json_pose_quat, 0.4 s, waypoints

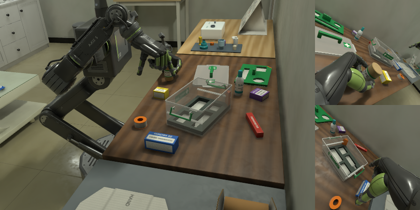R 384 -458 1007, 0 1 -100, 100 0 0, 72, tips 15 -12 123, 16 105 124, 6 44 74, -10 40 67, -21 39 60. L 342 -50 840, -15 -95 -27, -99 16 0, 23, tips 15 -20 124, 16 -72 125, 6 -44 69, -10 -40 61, -21 -40 55. Base. Camera 617 -1344 1396, -23 84 -49, 97 22 -6
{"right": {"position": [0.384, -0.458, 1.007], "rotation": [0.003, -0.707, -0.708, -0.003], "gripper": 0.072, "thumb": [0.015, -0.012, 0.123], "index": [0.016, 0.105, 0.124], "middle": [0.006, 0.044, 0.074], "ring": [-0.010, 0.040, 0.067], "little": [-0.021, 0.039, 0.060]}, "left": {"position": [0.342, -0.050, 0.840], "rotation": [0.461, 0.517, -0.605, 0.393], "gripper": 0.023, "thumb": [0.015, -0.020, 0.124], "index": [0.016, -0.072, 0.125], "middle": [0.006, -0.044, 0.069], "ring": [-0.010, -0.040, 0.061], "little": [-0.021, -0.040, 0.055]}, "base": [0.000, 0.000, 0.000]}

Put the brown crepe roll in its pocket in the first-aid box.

{"right": {"position": [0.385, -0.459, 1.006], "rotation": [0.004, -0.707, -0.708, -0.002], "index": [0.015, 0.106, 0.124], "middle": [0.006, 0.044, 0.075]}, "left": {"position": [0.375, -0.045, 0.896], "rotation": [0.369, 0.584, -0.678, 0.250], "gripper": 0.007, "thumb": [0.016, -0.028, 0.122], "index": [0.017, -0.064, 0.124], "middle": [0.006, -0.044, 0.065], "ring": [-0.010, -0.041, 0.057], "little": [-0.021, -0.041, 0.053]}}
